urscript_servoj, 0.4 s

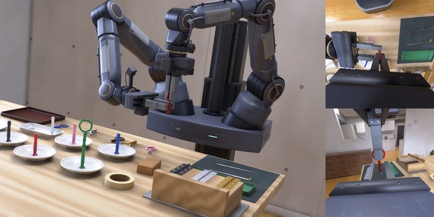R joints 19 49 16 104 82 60 25, 515 -16 951, 26 96 3, 96 -26 0, 26. L joints -34 45 -6 68 -13 77 18, 517 -8 983, 0 -1 -100, 26 97 -1, 4. Torso joints 454. Camera 1753 424 1223, -92 -34 -21, -36 92 12
servoj([0.3337, 0.8518, 0.2830, 1.8178, 1.4322, 1.0548, 0.4336]) # right
rq_move(194) # right
servoj([-0.5853, 0.7826, -0.1056, 1.1886, -0.2305, 1.3467, 0.3107]) # left
rq_move(246) # left
set_torso([0.454])

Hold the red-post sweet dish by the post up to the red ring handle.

servoj([0.3602, 0.8511, 0.2700, 1.8249, 1.4091, 1.0788, 0.4290]) # right
servoj([-0.5930, 0.7733, -0.1040, 1.1532, -0.2290, 1.3920, 0.3085]) # left
rq_move(255) # left
